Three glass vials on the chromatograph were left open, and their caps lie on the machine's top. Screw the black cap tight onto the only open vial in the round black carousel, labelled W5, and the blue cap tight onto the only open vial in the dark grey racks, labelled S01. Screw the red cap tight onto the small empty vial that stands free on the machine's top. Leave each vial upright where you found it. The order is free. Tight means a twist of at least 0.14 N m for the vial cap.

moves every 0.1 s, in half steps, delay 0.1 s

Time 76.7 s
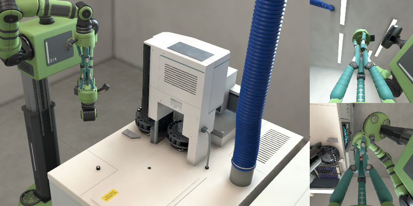C532 R434700644500600500401500512011e373631612 L434708644500400500482500598011e421767713

R500500500500530500500 L500500500500420500500
R502500501500520500500 L500500500500448500500
hold
R500500500 L500500500500488500500
hold
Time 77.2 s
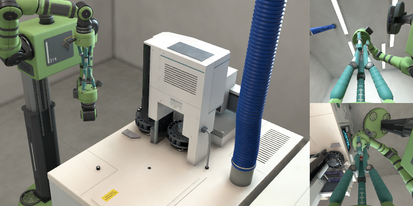C532 R434700644500600500404500528011e372630614 L434708644500400500442500582011e420767713

hold
hold
R500500500500514500500 L500500500500490500500e509500502
R500500500500524500500 L500500500500484500500e510500504
R500500500500524500500
L500500500500490500500
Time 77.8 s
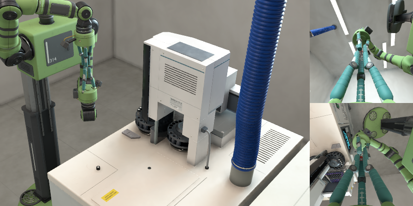C532 R434700644500600500405500533011e372629615 L434708644500400500439500579011e421767713

hold
hold
hold
R500500500500508500500 L500500500500490500500
R502500501500514500500 L500500500500482500500
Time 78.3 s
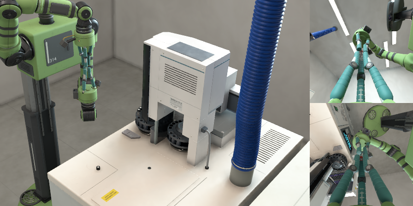C532 R434700644500600500408500539011e372629616 L434708644500400500436500577010e422767713

R502500501500514500500 L500500500500482500500
hold
R500500500500506500500
hold
hold
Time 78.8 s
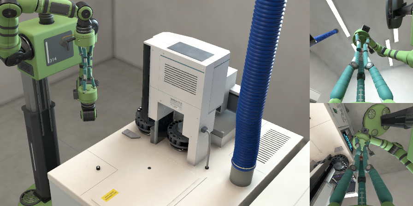C532 R434700644500600500410500544011e372628617 L434708644501400500430500571010e420767713

hold
L500500500501498498517
hold
hold
hold
hold
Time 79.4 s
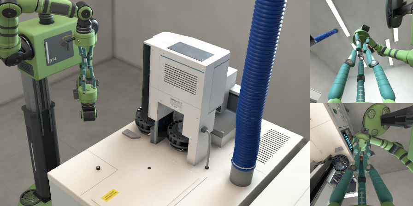C532 R434700644500600500411500545011e371628617 L434708644500400500430500571027e420767713

hold
R500492500500498500500
R500476500
R503458497
R508442491500498500500
R522448477500496500500
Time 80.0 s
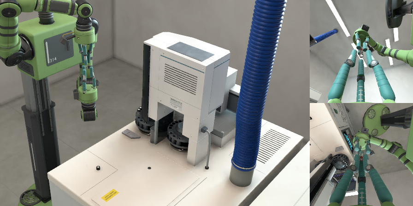C532 R434696644500600500410500545011e371628617 L434708644500400500429500571027e420767713

R544466459500494500500
R562502440
R577540426500494500500 L501500498
R579576423500494500500
R576602428498494499500
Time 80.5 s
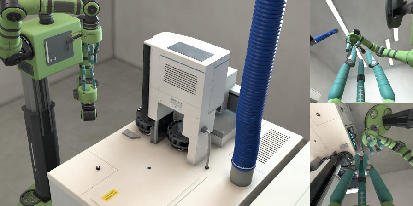C532 R444694635499600500409499541011e376631615 L434708644500400500429500571027e420767713

R568616434498494499500
R564624439498494499500
R561628442500494497500
R561628442500494497500
R561630442498494499500
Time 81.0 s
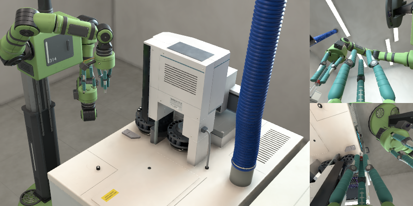C532 R457716622499600500407499538011e389642608 L434708644500400500429500571027e420767713

R561628442498494499500e563594473
R560630443498494499500e560602473
R557632443500494497500e555616471
R549632452e550612479
R536630465498496499500
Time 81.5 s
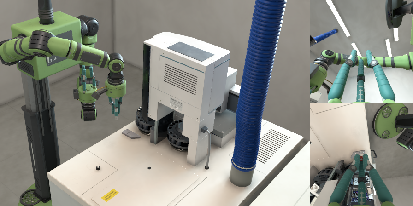C532 R469742610500600500406500534011e402660603 L434708644500400500429500571027e420767713

R524616478
R512598489498498499500e521574491
R505572497e509558489
R500548500
R500526500
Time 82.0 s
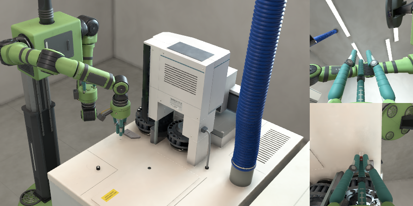C532 R473762607500600500405500532011e408678601 L434708644500400500429500571027e420767713

hold
hold
hold
hold
hold
R500502500502500501510
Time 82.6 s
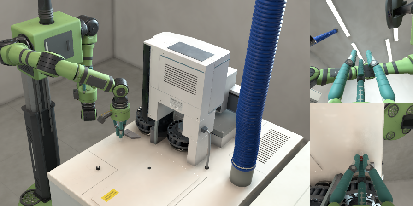C532 R473764607500600500405500532011e408680600 L434708644500400500429500571027e420767713

R500502500502500501507
hold
hold
R500498500
R500486500
R499468502
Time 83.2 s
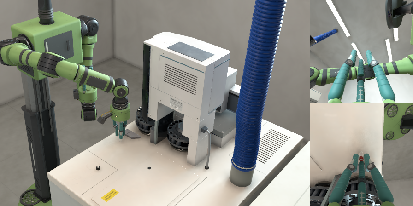C532 R473764607500600500405500532018e408681600 L434708644500400500429500571027e420767713

R496444507498502499500
R487424518498504499500
R472416542500510500500
R458414564500516500500
R462424584502520501500
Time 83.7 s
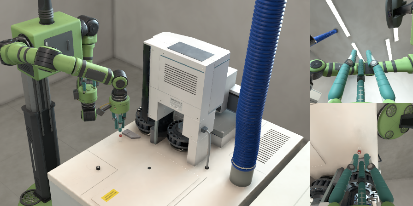C532 R471754609500600500406500534018e406673600 L434708644500400500429500571027e420767713

R478434592500524500500
R517452597502526501500
R552470595502526501500
R584486589502524501500
R598498577500522500500
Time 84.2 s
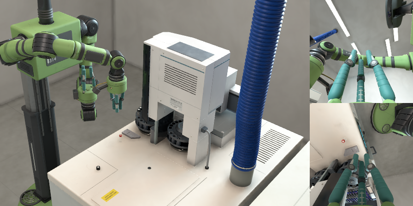C532 R469742626500600500413500548018e406663606 L433708644500400500429500571027e420767713

R597504550500518500500
R585508521500512500500
R564510497
R546514484
R527516484
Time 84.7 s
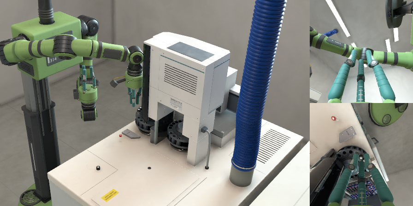C532 R487742635499600500419499558018e420672622 L434708644500400500429500571027e420767713

R513514491
hold
R501504498
hold
hold
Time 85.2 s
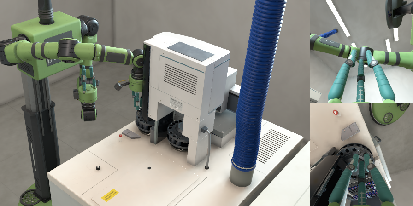C532 R490744634500600500419500558018e422677624 L434708644500400500429500571027e420767713

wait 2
R501512498
R501522498
R501534498
R501536498e502526494
R501530498
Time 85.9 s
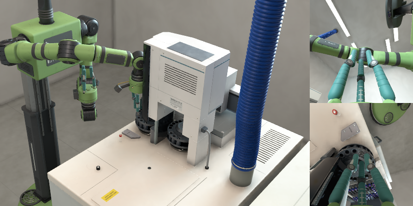C532 R490747633500600500419500558018e422678624 L434708644500400500429500571027e420767713

R501520498
R500510500
hold
hold
hold
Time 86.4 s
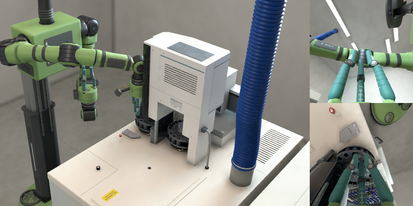C532 R490751633500600500419500558018e422681623 L434708644500400500429500571027e420767713

hold
R500500500500500500492
hold
R500500500
hold
R500492500
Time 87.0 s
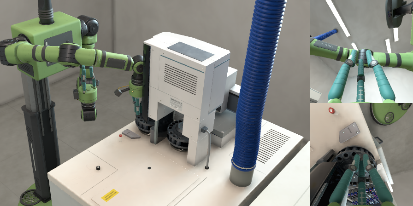C532 R490751633500600500419500558011e422681623 L434708644500400500429500571027e420767713

R500476500500500500497
R500456500500500500507
R500436500
R497420500
R492412501500496500500
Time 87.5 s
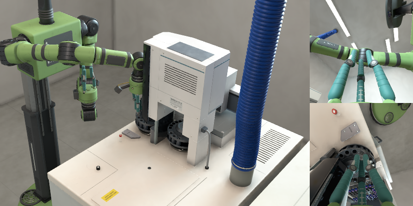C532 R490746633500600500419500558011e422678623 L434708644500400500429500571027e420767713

R474404506500490500500
R447400510500480500500
R423394516500472500500
R406390517500466500500
R399388519502462501500
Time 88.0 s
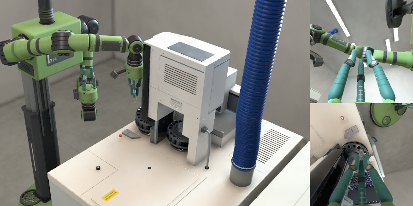C532 R484727634500600500414501551011e416665619 L434708644500400500429500571027e420767713

R398386520502460501500
R397386522500460503500
R398386520500460503500
R395390520500460503500
R392392521500462503500
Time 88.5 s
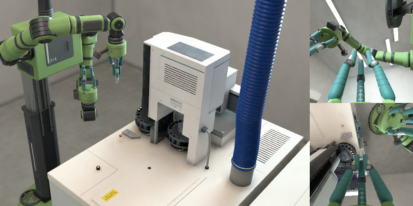C532 R465705638501600500404501528011e400649611 L434708644500400500429500571027e420767713

R387404521500468500500
R383422523500476500500
R387452521500484500500
R402484518500492503500
R429514512
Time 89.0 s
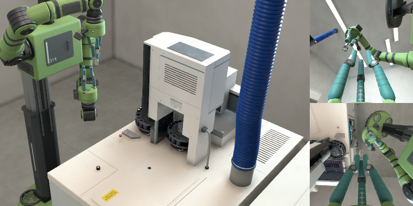C532 R443687643501600500400501507011e383640606 L434708644500400500429500571027e420767713

R458542509
R483558504
R496564502
R500556500
R499540502
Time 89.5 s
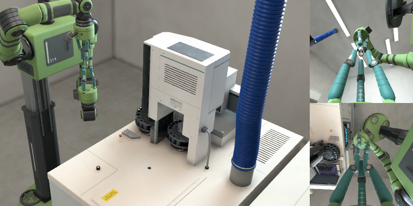C532 R434694644500600500400500506011e378641603 L434708644500400500429500571027e420767713

R497524500
hold
R500504500
hold
hold
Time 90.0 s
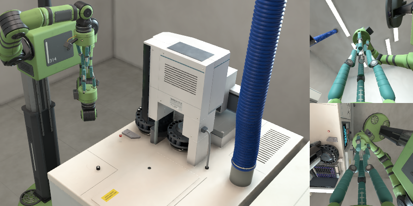C532 R434699644500600500400500506011e379642601 L434708644500400500429500571027e420767713

L500500500500500500473
hold
hold
hold
hold
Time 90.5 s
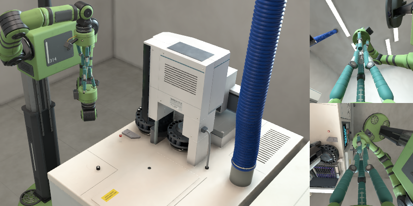C532 R434699644500600500400500506011e379642601 L434708644500400500429500571013e420767713

hold
hold
hold
R500500500500500500516
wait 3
R500492500
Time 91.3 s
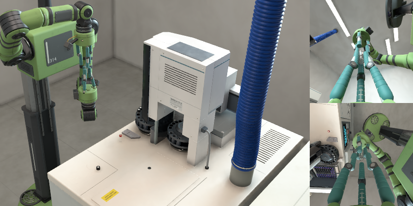C532 R434699644500600500400500506027e379642601 L434708644500400500429500571013e420767713

R500478497
R503466487500498500500
R506464468500494500500
R514478441500490500500 L500500500500512500500
R522500410500486500500 L500500500500532500500
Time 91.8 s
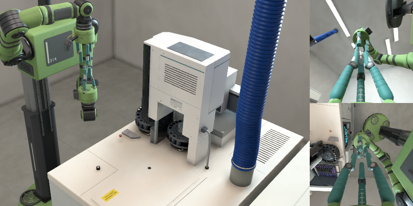C532 R434695643500600500400500505027e378642601 L434708644500400500429500571013e420767713

R527528389500482500500 L501500498500564500500
R531556379500480500500 L501500498500596500500
R530576380500478500500 L501500498500620500500e569496506
R530588383500476500500 L500500500500634500500
R529594387498476499500 L500500500500638500500
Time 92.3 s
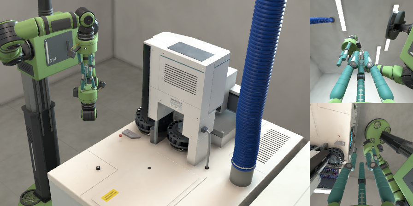C532 R439701623500600500400500493027e376650593 L434708644500400500466500594013e427767714

R526598388498476499500e497560463 L500502500500640500500e578488499
R526598388498478499500 L500500500500642500500
R526598388498478499500 L500500500500642500500
R527598389498478499500 L500500500500642500500
R527598389500478500500 L501500498500642500500e566474488
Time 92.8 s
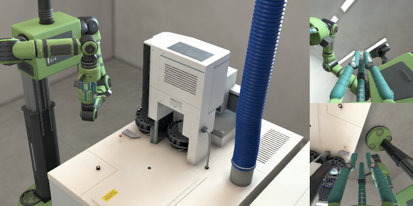C532 R444719601500600501403500478027e376662585 L434708644500400500557500582013e442765714

R527598389500478500500 L501500498500642500500
R526598388498476499500 L500500500500642500500
R527598389498476499500 L500500500500640500500e558468482
R527598389498476499500 L500500500500640500500
R526600396498480499500 L500500500500642500500
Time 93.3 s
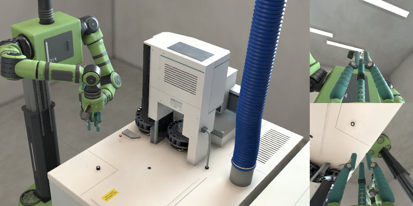C532 R450739579500600501407500463027e380675582 L434708644500400500600500499013e454760711

R523604409498482499500 L500500500500642500500
R519600432498486499500 L502500501500642500500e545462475
R513588458 L500500500500642500500
R507568480 L500500500500642500500
R504544493 L500500500498642499500e535460469
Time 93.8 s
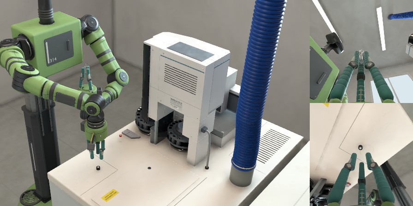C532 R454758562500600501412500452027e389689584 L434708644500400500557500418013e463753707

R501524498 L500500500498642499500
L500500500500642500500e519476482
L500500500500630500500e504494495
L500500500500610500500
L499500502500578500500
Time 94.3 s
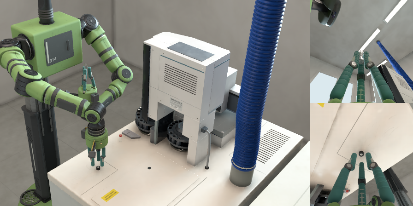C532 R454764561500600500412500452027e390692584 L434708644500400500465500406013e468747702

L500500500500546500500
hold
hold
hold
hold
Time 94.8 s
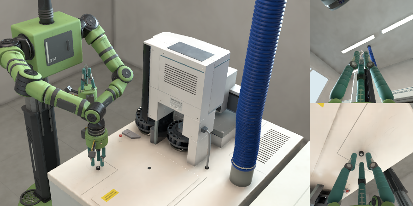C532 R454764561500600500412500452027e390692584 L434708644500400500435500424013e468746702

R500510500
R500520500
R500530500
R500532500
R500526500
R500518500
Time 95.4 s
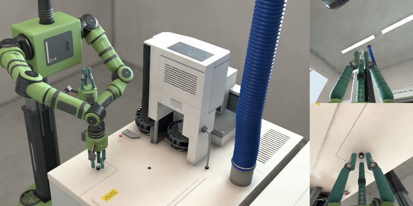C532 R454768561500600500412500452027e390694584 L434708644500400500435500424013e468746702

hold
hold
R500502500
hold
hold
R500500500500500500473
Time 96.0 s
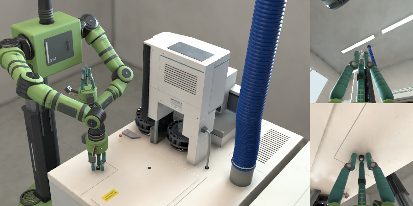C532 R454770561500600500412500452027e391695585 L434708644500400500435500424013e468746702

hold
hold
hold
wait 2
R500492500500498500500
R500476500500494500500
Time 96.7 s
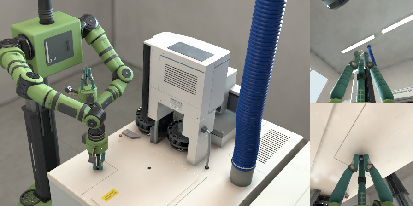C532 R454770561500600500412500452015e391695585 L434708644500400500435500424013e468746702

R500450503500488500500
R498420509500480500500
R493396526500474500500
R487384552500468500500
R481382577500464500500 L499498502
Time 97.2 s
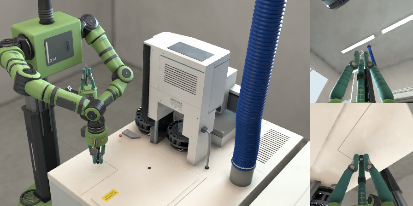C532 R454760562500600500417500444015e388690583 L434709644500400500435500424013e468746702

R476388595500464500500e457424492
R472392606502464501500
R471396610500464503500
R471396613502464501500
R471396613502464501500
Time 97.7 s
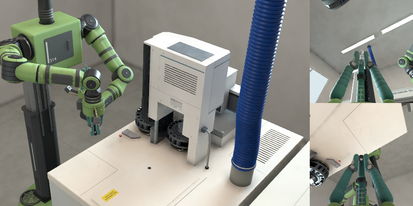C532 R450738579501600500433500426015e380675582 L434708644500400500435500424013e468746702

R471396613502464501500
R471398613502464501500
R471398613502464501500
R473398614502464501500
R473396614502464501500
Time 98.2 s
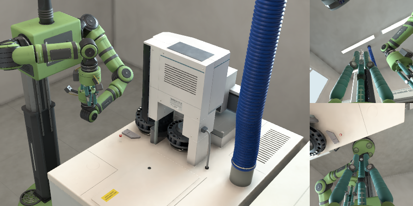C532 R444717601501600500453500412015e376664584 L434708644500400500435500424013e468746702

R473396614500464503500e511438539
R472400616500462503500e513438543
R470408620502462501500
R469426621502464501500
R469448619502468501500
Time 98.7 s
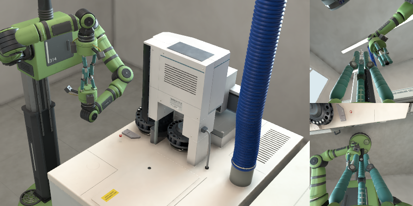C532 R439697624500600500476500403015e378653592 L434708644500400500435500424013e468746702

R474474604500472500500
R480498581500480500500
R487510552500486500500
R492516528
R496514510
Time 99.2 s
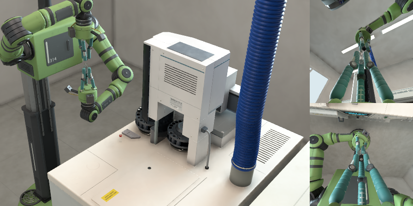C532 R434691643500600499494499400015e382647598 L434708644500400500435500424013e468746702

hold
hold
hold
hold
R500508500
R501516498
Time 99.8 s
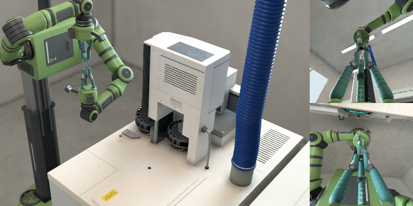C532 R434693644500600500496500400015e383647598 L434708644500400500435500424013e468746702

R501520498
R501520498
hold
R500508500
hold
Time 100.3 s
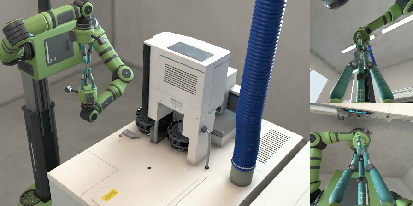C532 R434697644500600500496500400015e383649597 L434708644500400500435500424013e468746702

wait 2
R500502500
R499504502
R499508502
R499510502
R500512500
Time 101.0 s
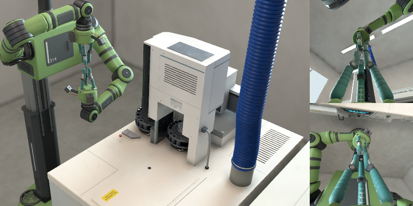C532 R434697644500600500496500400015e383649597 L434708644500400500435500424013e468746702

R500512500
hold
R500506500
hold
hold
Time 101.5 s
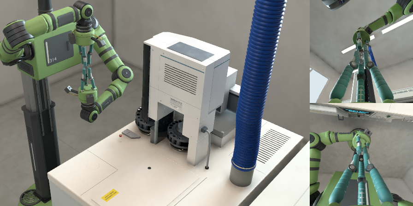C532 R434699644500600500496500400015e383650597 L434709644500400500435500424013e468746702

R500502500500508500500 L500498500500480500500
R500502500500516500500 L500498500500456500500
R500502500500528500500 L500498500500420500500
R500502500500538500500 L500498500500394500500
R500502500500546500500e489482509 L500498500500376500500
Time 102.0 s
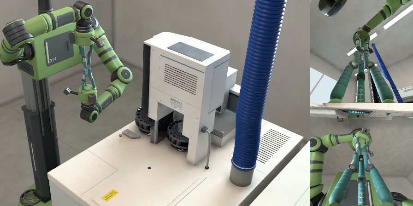C532 R434699644500600500487500401015e383649597 L434709644500400500457500410013e467748703

R500502500500548500500 L500498500500368500500
R500502500500550500500 L500498500502364501500
R500502500500550500500 L500498500502362501500e462532523
R500502500500550500500 L500498500500362500500
R500502500500548500500 L500498500500362500500
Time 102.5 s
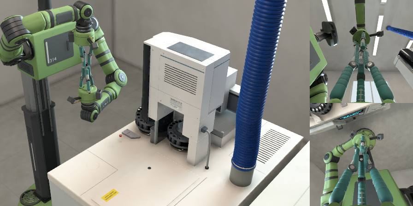C532 R434699644500600500456500410015e381646598 L434708644500400500544500410013e460755708

R500504500500548500500 L500500500500364500500
R500504500500548500500 L500500500500364500500
R500502500500550500500 L500498500500364500500
R500502500500550500500 L500498500500362500500e444526513
R502502501500550500500 L500498500499362502500
